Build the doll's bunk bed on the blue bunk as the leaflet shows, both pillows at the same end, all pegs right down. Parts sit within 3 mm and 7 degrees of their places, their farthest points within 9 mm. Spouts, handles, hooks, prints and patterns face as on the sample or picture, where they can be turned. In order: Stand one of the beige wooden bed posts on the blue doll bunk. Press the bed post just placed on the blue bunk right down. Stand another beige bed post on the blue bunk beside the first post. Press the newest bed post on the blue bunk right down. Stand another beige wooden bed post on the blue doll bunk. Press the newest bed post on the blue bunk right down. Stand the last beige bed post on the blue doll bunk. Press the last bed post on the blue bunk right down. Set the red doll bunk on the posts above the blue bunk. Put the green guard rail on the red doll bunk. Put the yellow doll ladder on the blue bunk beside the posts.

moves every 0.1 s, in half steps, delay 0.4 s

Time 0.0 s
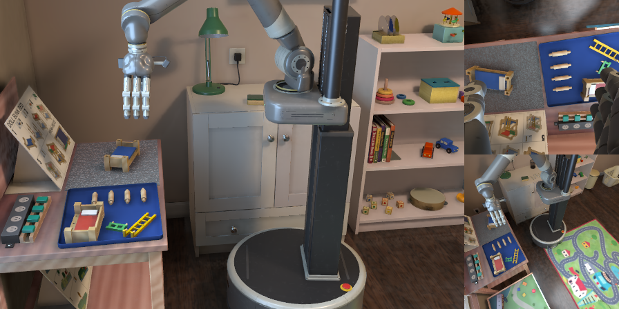C525 R425650682500600500498500400152t500408676i530590678m500590678r470590678e508544720

hold
B500500502
B500500507
B500500514
B500500521
B500500528
R502500499 B500500535
B500500541
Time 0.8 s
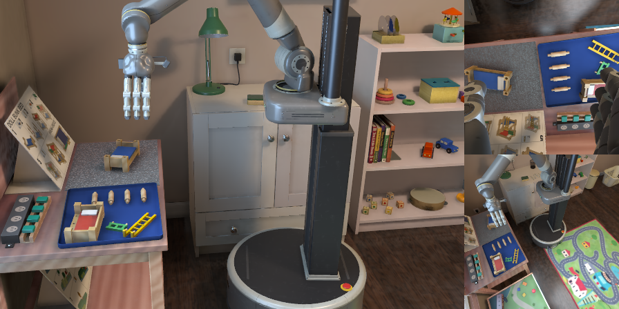C525 R426650680500600500499500400152t500408676i530590678m500590678r470590678e508544720

B500500547
B500500552
R502500499 B500500558
B500500563
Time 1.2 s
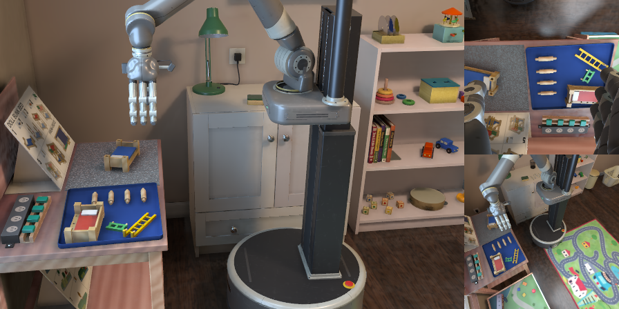C525 R431650666500600500509500400152t500408676i530590678m500590678r470590678e510544714

B500500567
B500500571
R500498500 B500500574
B500500577
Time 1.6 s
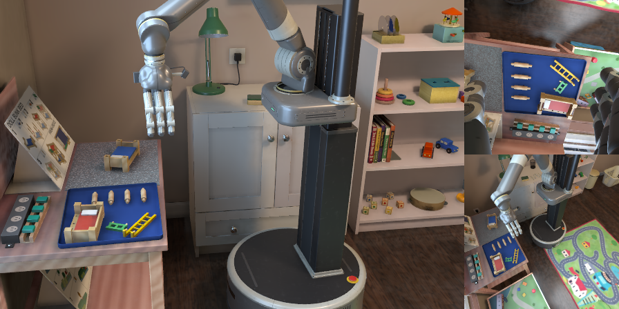C525 R445650643500600500525500403152t500408676i530590678m500590678r470590678e514544705

B500500579
R500500500 B500500581
B500500583
B500500584
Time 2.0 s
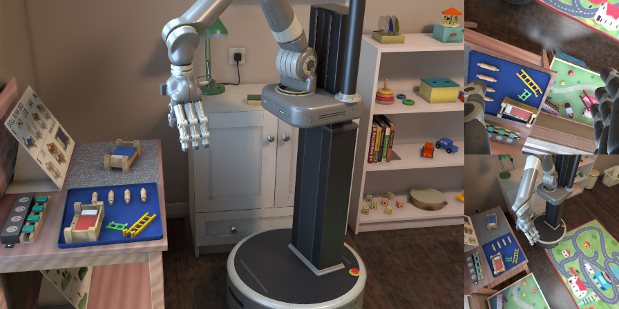C525 R468649617500600500546500411152t500408676i530590678m500590678r470590678e522544693

B500500583
B500500583
B500500582
B500500580
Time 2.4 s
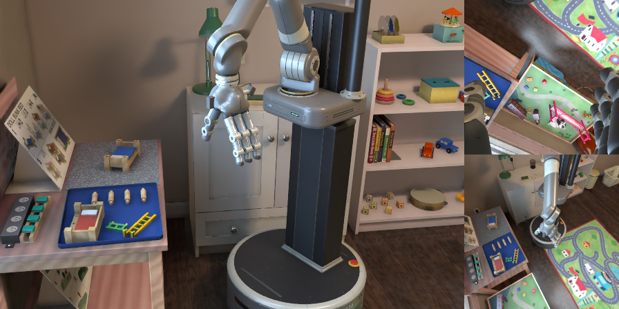C525 R501650595500600500567500425152t500408676i530590678m500590678r470590678e534544681

B500500577
B500500574
B500500571
B500500568
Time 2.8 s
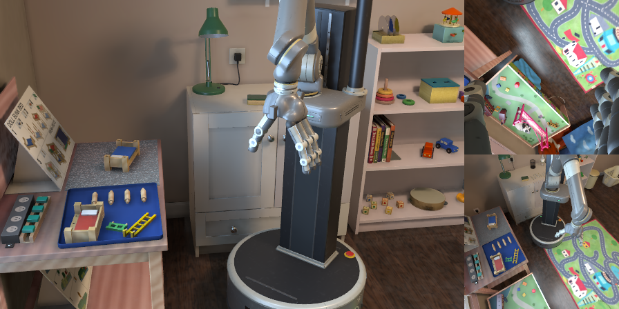C525 R539650582500600500583500444152t500408676i530590678m500590678r470590678e549544673

B500500563
B500500557
B500500552
B500500547
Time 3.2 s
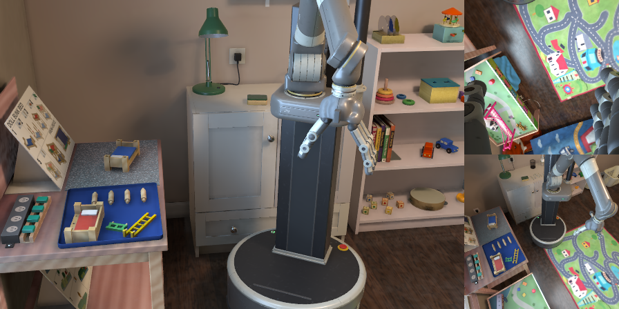C525 R574649578500600500594500465152t500408676i530590678m500590678r470590678e564544669

R497500500 B500500541
B500500535
B500500528
B500500521
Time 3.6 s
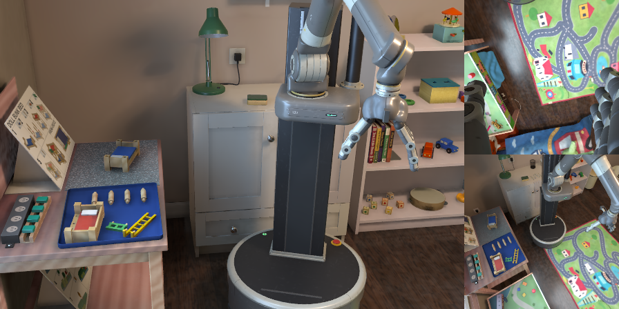C525 R601649580500600500598500481152t500408676i530590678m500590678r470590678e575544669

B500500514
R497500500 B500500508
B503500502
B513500500
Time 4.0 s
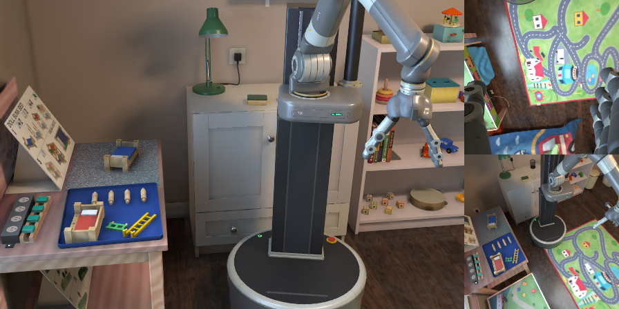C525 R616650584500600500600500491152t500408676i530590678m500590678r470590678e583544670

B526500499
B539500499
B549500499
B556500500
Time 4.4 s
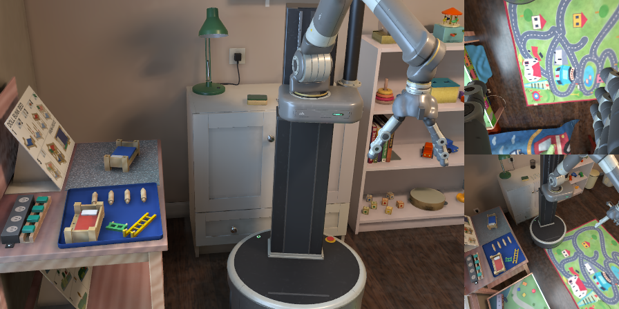C525 R619649584500600500600500493152t500408676i530590678m500590678r470590678e584544670

B560500500
B561500500
B558500500
B552500500
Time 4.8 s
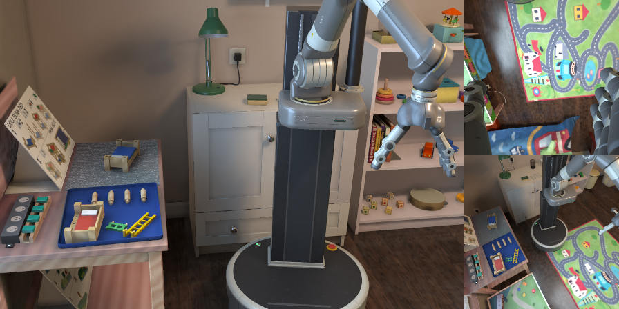C525 R617649566500600500600500493152t500408676i530590678m500590678r470590678e583544654

B544500500
B533500500
B519500500
B507500499
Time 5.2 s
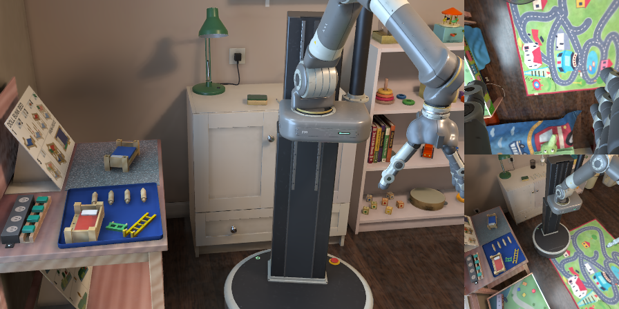C525 R616650542500600500600500493152t500408676i530590678m500590678r470590678e581544627

B500500494
B499500486
B500500478
R496500498 B500500470
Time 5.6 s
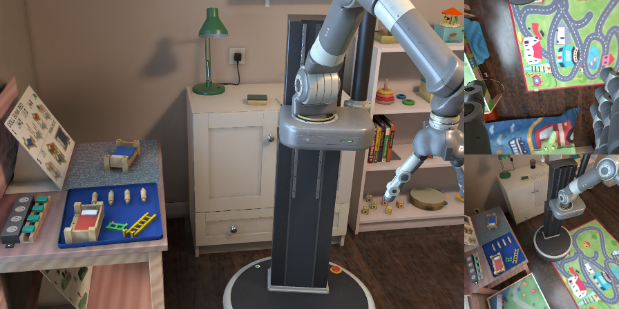C525 R615650527500600500600500493152t500408676i530590678m500590678r470590678e580544612

B500500462
B500500455
R499500498 B500500448
B500500442
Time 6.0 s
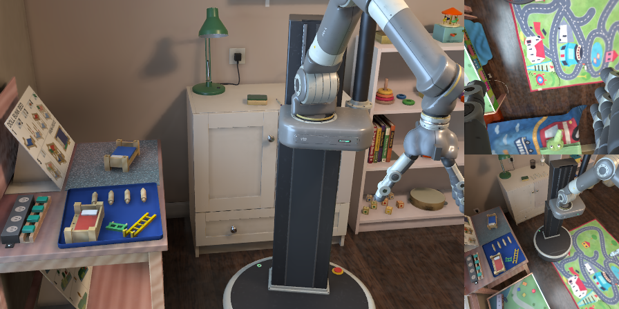C525 R607650525500600500599500488152t500408676i530590678m500590678r470590678e578544612

R497500500 B500500437
B500500432
R498500501 B500500428
B500500424
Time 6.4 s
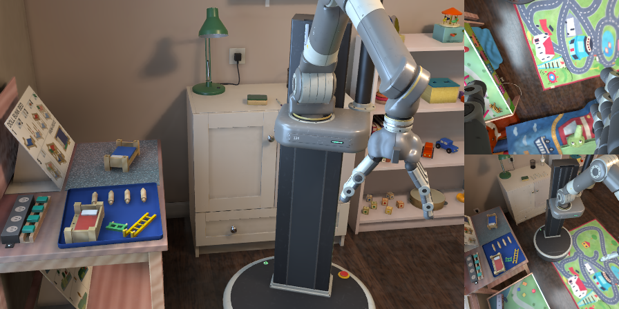C525 R584650521500600500597500474152t500408676i530590678m500590678r470590678e569544611

B500500421
B500500420
B500500419
B500500418
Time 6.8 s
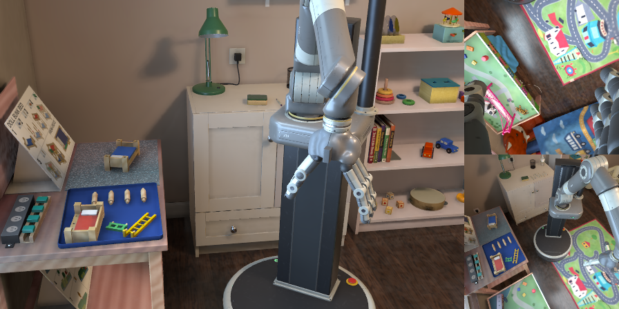C525 R551650521500600500589500454152t500408676i530590678m500590678r470590678e555544613

B500500419
B500500420
B500500423
B500500426
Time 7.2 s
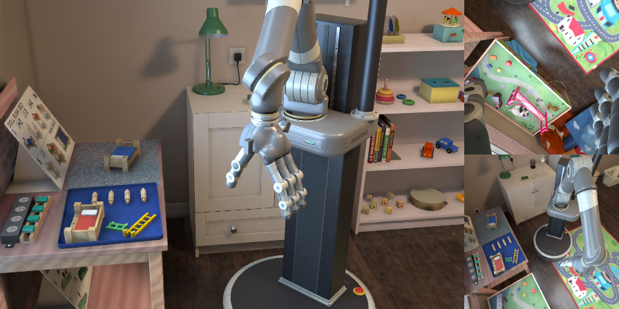C525 R513650531500600500575500433152t500408676i530590678m500590678r470590678e540544618

B500500430
B500500436
B500500441
B500500447
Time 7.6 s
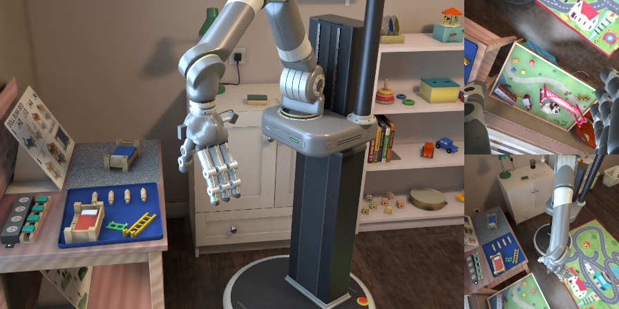C525 R479650548500600500557500418152t500408676i530590678m500590678r470590678e526544627

B500500453
R502500499 B500500461
B500500468
B500500476
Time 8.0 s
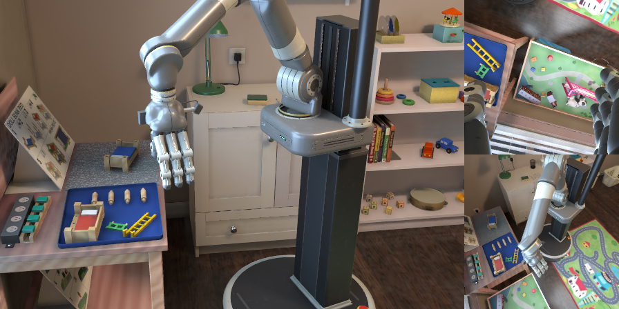C525 R456650568500600500540500408152t500408676i530590678m500590678r470590678e517544636

B500500485
R502500499 B500500493
hold
hold
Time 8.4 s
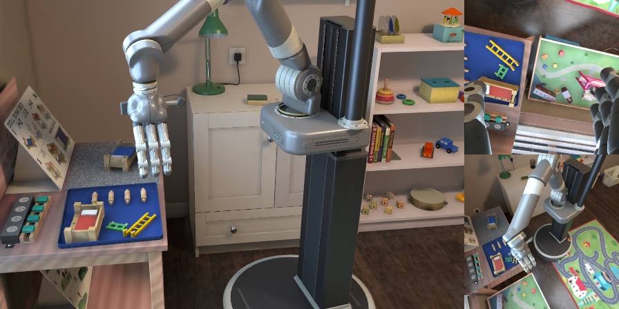C525 R444650582500600500529500404152t500408676i530590678m500590678r470590678e512544643

R500498500
hold
hold
hold
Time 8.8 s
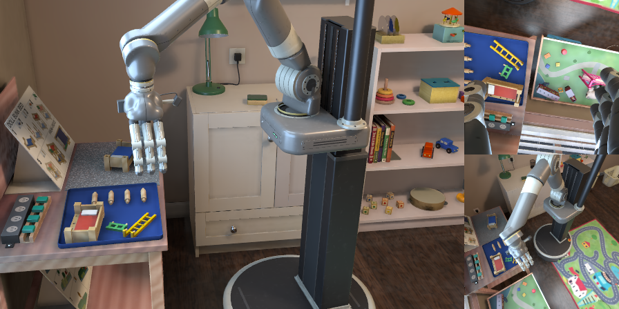C525 R442650584500600500527500404152t500408676i530590678m500590678r470590678e511544645

R497508515500508500500t500505500i500494500m500494500r500494500
R494520533500520500500t500512500i500488500m500488500r500488500
R487534557500534500500
R482544574500544500500t500510499i500490499m500490499r500490499
R480550583500548500500t500508499i500489499m500489499r500489499
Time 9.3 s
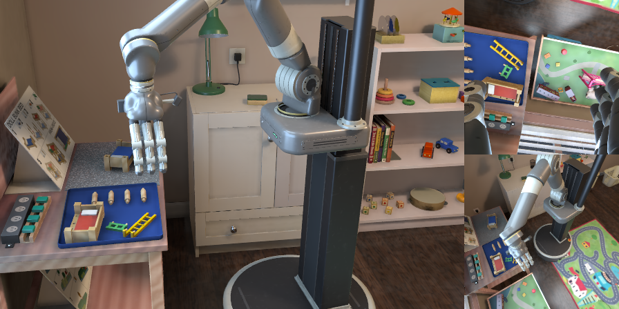C525 R442649584500600500527500404152t500408676i530590678m500590678r470590678e511544645

R481550585500550500500t500507500i500489500m500489500r500489500
R480550583500550500500t500506500i500488500m500488500r500488500
R480552583500550500500t500507500i500487500m500487500r500487500
R482554582500550500500t500507499i500488500m500488500r500488500
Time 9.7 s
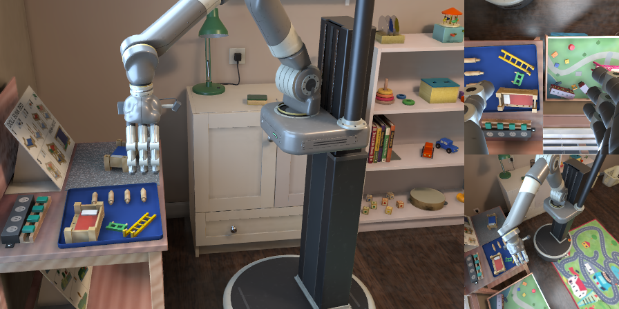C525 R441655593500600500508500400137t500419677i530579678m500579678r470579678e511543647

R482554582501548502500t500508499i500488500m500488500r500488500
R482554582503548500500t500509499i500488500m500488500r500488500
R483554581500548500500t500510500i500488500m500488500r500488500
R482558579500548500500t500511500i500488500m500488500r500488500
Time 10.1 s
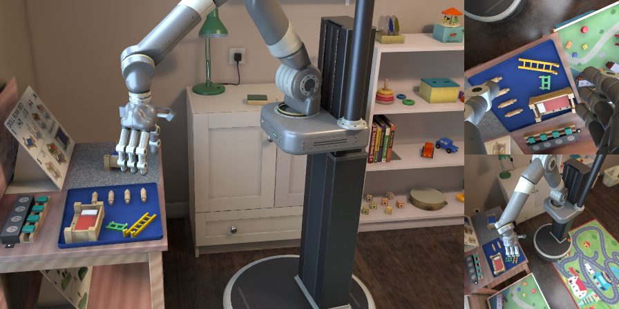C525 R436668614500600500465500406113t500427676i530563678m500563678r470563678e508543651

R482558579500546500500t500511500i500488500m500488500r500488500
R484562575500544500500t500511500i500488500m500488500r500488500
R484564575501544502500t500510500i500488500m500488500r500488500
R484568572501542502500t500512500i500488500m500488500r500488500
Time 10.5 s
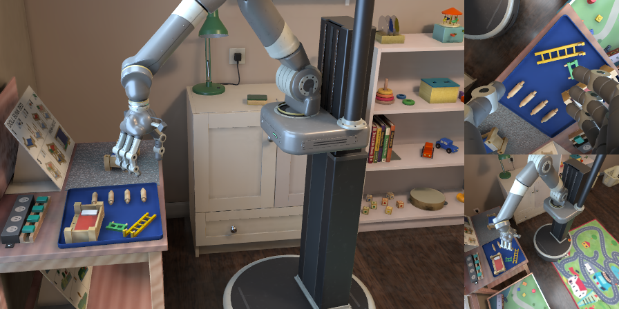C525 R432680632501600500433501426089t500436676i530549678m500549678r470549678e503546653

R486570565500540500500t500512500i500488500m500488500r500488500
R487576557500534500500t500512500i500495500m500495500r500495500
R488578546501526502500t500512500i500495500m500495500r500495500
R493564529501518502500t500512500
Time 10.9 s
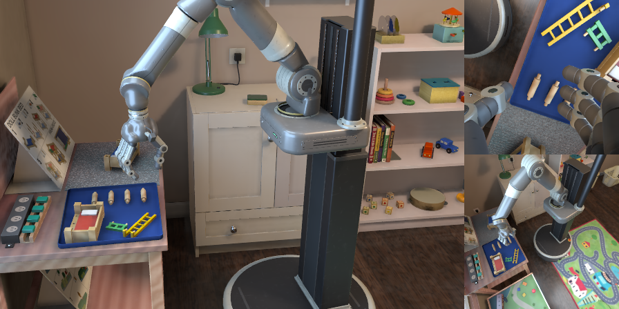C525 R428694649501600500411501454064t500448676i530535678m500535678r470535678e494552655

R497544515501510502500t500512500
R499522506t500501500i500499500m500499500r500499500
Rt500506498i500495499m500495499r500495499
Rt500503500i500499500m500499500r500499500
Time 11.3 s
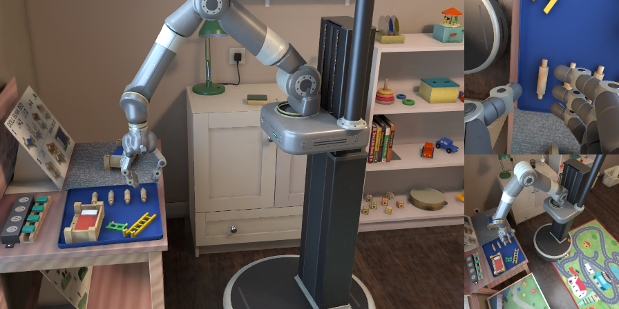C525 R425711662502600500402502478041t500461676i530526678m500526678r470526678e483562657

Rt500505500
R502500499
R502508499497500500500i500500499m500500499r500500499
R504514499t500508498i500496499m500496499r500496499
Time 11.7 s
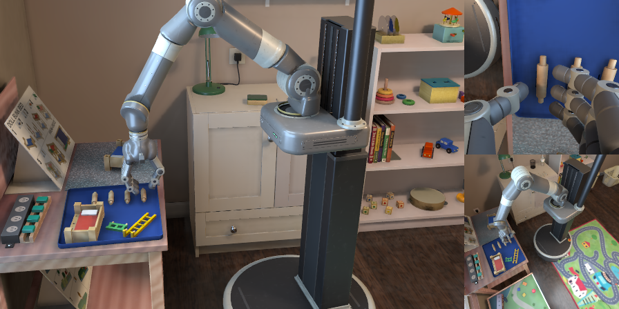C525 R425717664501600501401501483031t500469676i530523678m500523678r470523678e479566658

R503510500t500502500i500501500m500501500r500501500
hold
Rt500498501
hold
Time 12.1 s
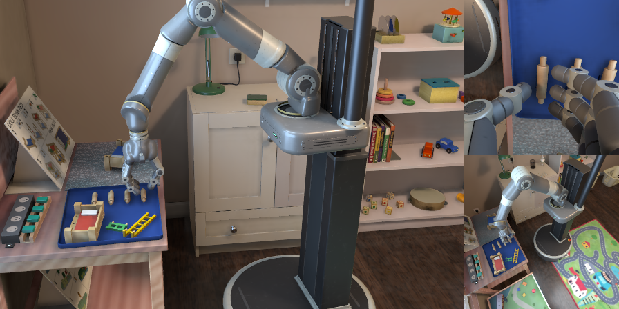C525 R425717663501600500402501483025t500473676i530522678m500522678r470522678e479566658

hold
hold
R500514500
R500526500
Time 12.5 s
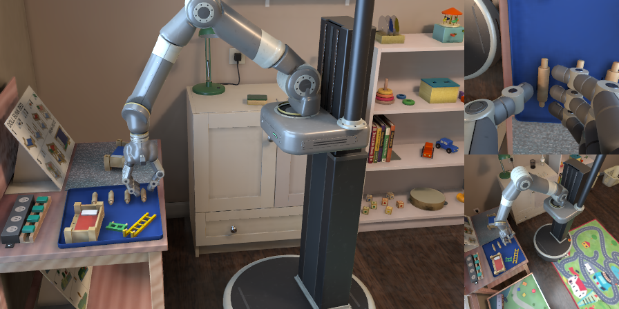C525 R425719663501600500402501483023t500476675i530522678m500522678r470522678e478567659

R500528500
R500522500
hold
hold
Rr500501501
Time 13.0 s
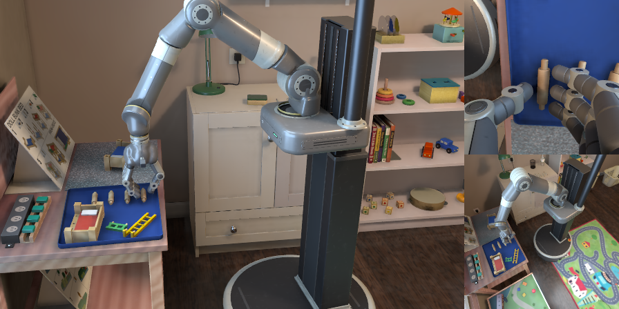C525 R425722663501600500402501483024t500475676i530523678m500523678r470523678e477569659

Rm500501501
Rt500504501i500497501m500497501r500498501
R500506500t500504500i500496500m500496500r500496500
Rt500505500i500495500m500495500r500496500
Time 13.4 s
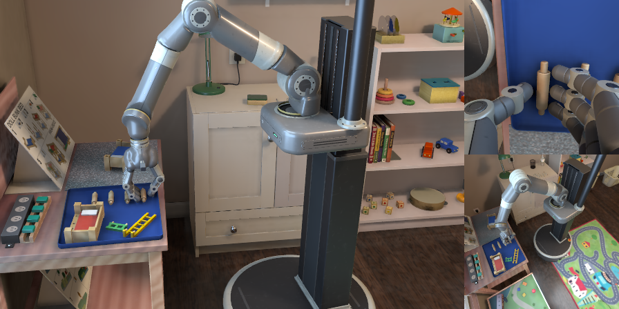C525 R425724663501600500402501483024t500475676i530523678m500522678r470522678e476570659

Rt500506500i500495500m500495500r500495500
Ri500495500m500500501r500501500
Rt500505500i500501500m500501500r500501500
Rt500501500i500499500m500499500r500499500
Rt500503498i500497499m500496499r500497499
Rt500506497i500494498m500494498r500495499
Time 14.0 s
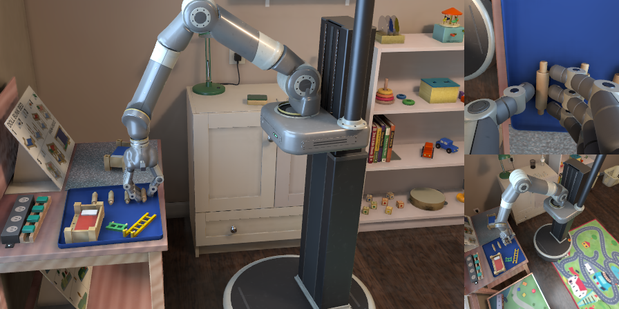C525 R425724663501600500401501483017t500478676i530519678m500519678r470519678e476571659

hold
R503504500i500496499m500496499
R503496500
R503486500
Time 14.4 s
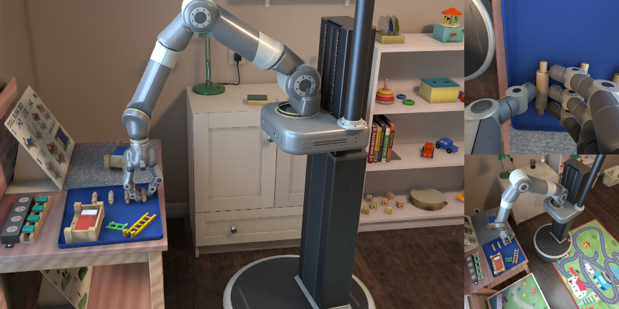C525 R425724663501600500401501483015t500480676i530518678m500519678r470519678e476570659

R503470500
R500462500
R500474500
hold
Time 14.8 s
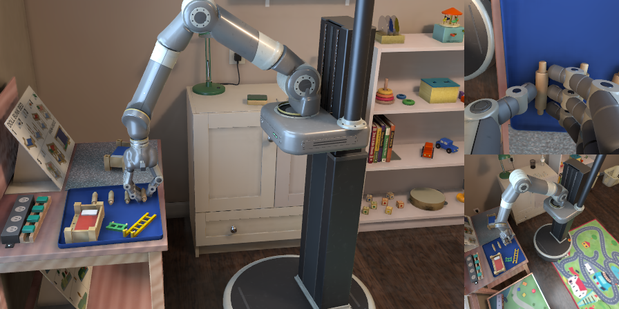C525 R425724663501600500402501483013t500481675i530517678m500517678r470518678e476570659

hold
hold
R498482510497502500500e506490508
R494464521492508499500e512480524
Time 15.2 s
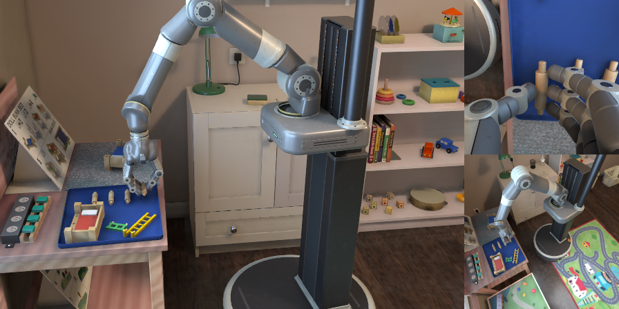C525 R425717663501600499402501483013t500481675i530517678m500517678r470518678e479566659

R487448544480520498500e514474561
R478438565470530498500e513476595
R474444583462536500500e509486603
R474458591457540501500e500502592
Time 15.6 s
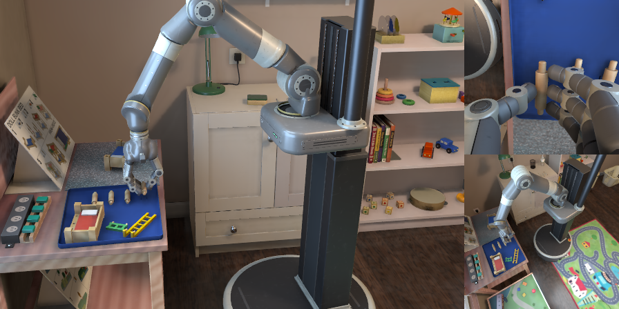C525 R425716664501600499401501483013t500481675i530517678m500517678r470518678e480565659

R470468594455542505500e498514599
R470476594455542508500e502520614
R471482598453544512500e509526622
R470484599455546518500
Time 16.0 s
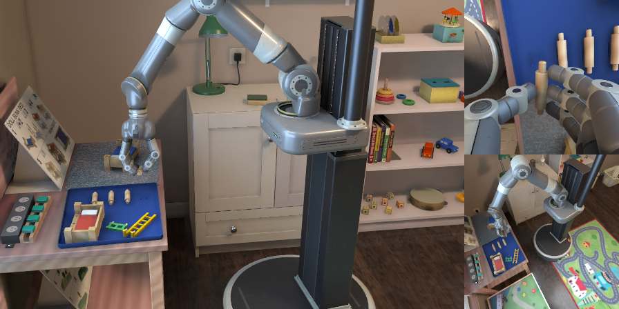C525 R421704676499598479400500503013t500481675i530517678m500517678r470518678e483560676

R471488601456548523500
R471492604456548528500
R471496606457550533500
R469500605461550534500
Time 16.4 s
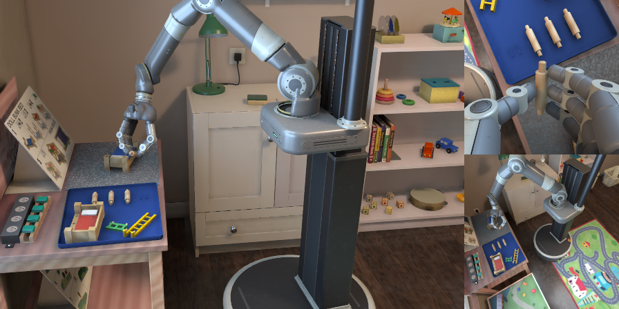C525 R414698696483585451406501534013t500481675i530517678m500517678r470518678e483564699

R468502601463550537500
R467508599467552542500
R464514599471552544500
R462526593477550545500
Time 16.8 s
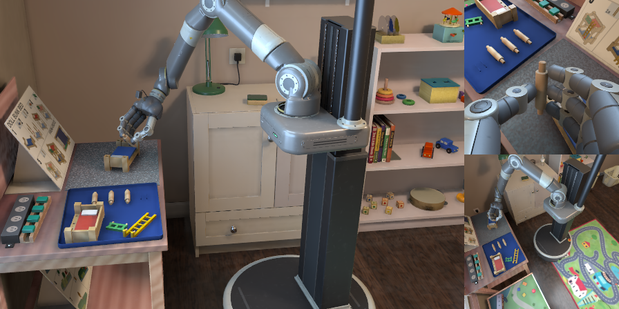C525 R407695718448561440424500565013t500481675i530517678m500517678r470518678e490574724

R460536584483546542500
R470538561487534531500
R482532535492522519500
R491518515498512510500
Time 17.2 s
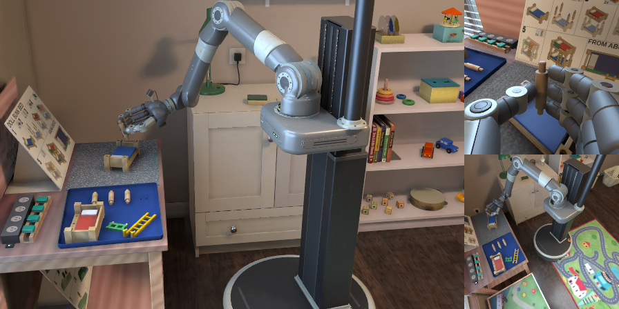C525 R399696740415527454453500588013t500481675i530517678m500517678r470518678e498591745

hold
hold
hold
R497502497
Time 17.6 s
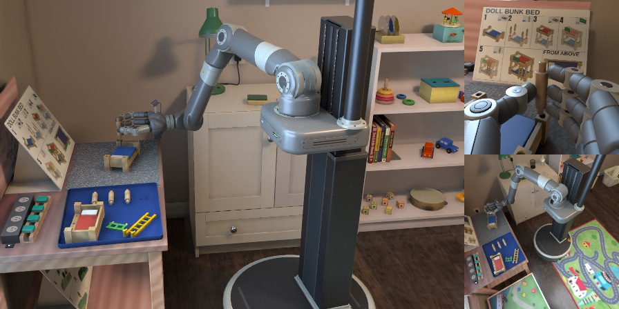C525 R392702755403502476476501597013t500481675i530517678m500517678r470518678e501613754

R496502495498500501500
R497504497
R499504498
R500504500
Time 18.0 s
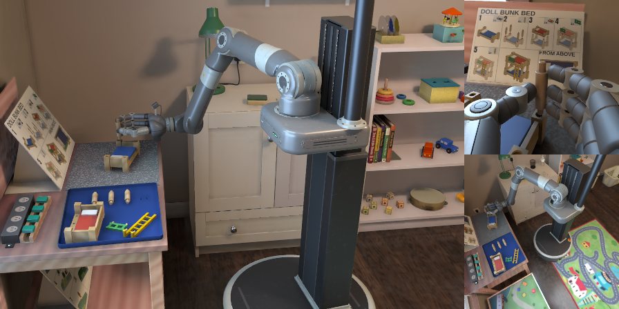C525 R392703755403500478478501597013t500481675i530517678m500517678r470518678e501615755

R500504500
R500504500
hold
hold
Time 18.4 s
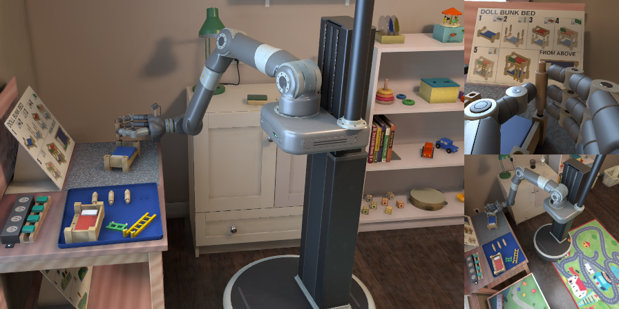C525 R391704755403500478478501597013t500481675i530517678m500517678r470518678e501616754

Rt500504499i500497499m500497499r500498499
R500502500t500501500i500499500m500499500r500499500
R502500499t500499500i500501500m500501500r500501500
R503494500t500498500i500502500m500502500r500503500
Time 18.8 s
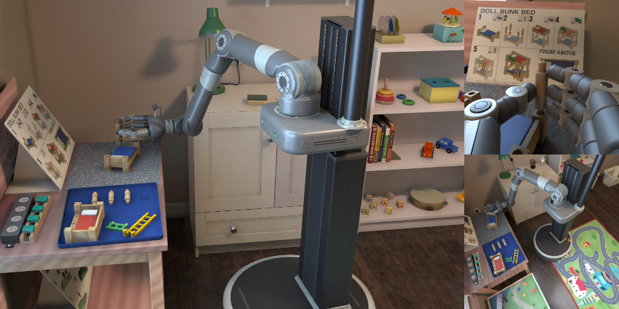C525 R391704755403500478478501597013t500481675i530517678m500517678r470518678e501617754

R507480502t500497500i500504500m500504500r500504500
R510462502500500497500t500496500i500505500m500505500r500505500
R505448503503500482500t500495500i500506500m500505500e512412490
R497438505509500467500m500504500r500503500e518376478
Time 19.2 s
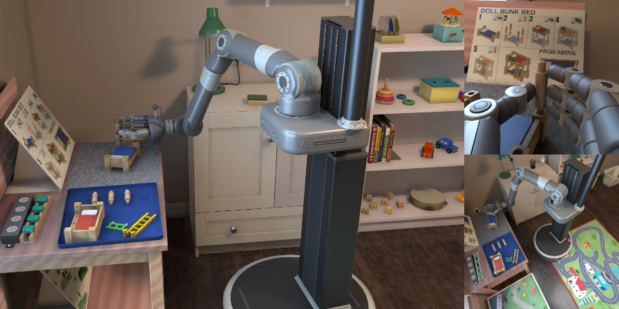C525 R392704755403500478478501597015t500480676i530517678m500518678r470518678e501617755

R489440506513498459500t500497500e508372460
R484454513513498459500
R479474522507500471500
R481492524503500487500
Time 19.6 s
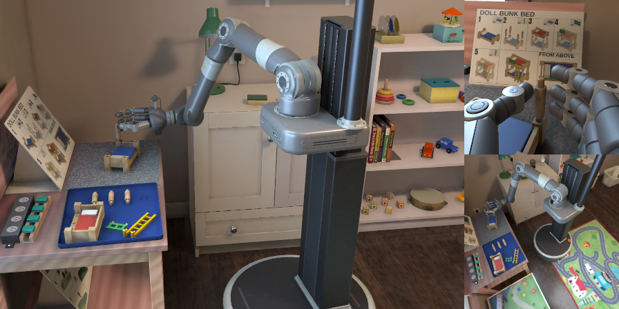C525 R393696755403509478478501598024t500476676i530523678m500523678r470523678e503606754

R490502519
R496502508
hold
hold
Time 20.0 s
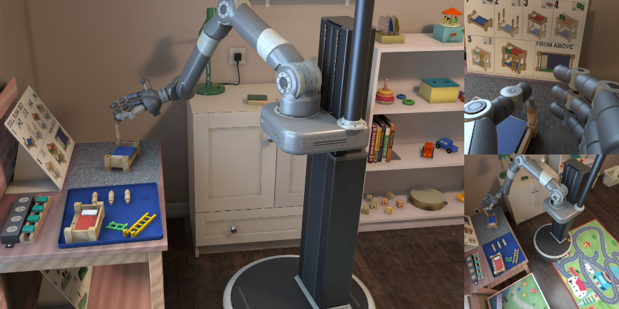C525 R389688759408534479478500597027t500474676i530524678m500524678r470524678e502584745

R499506498
R502512499
R502518499502498499500
R502524499
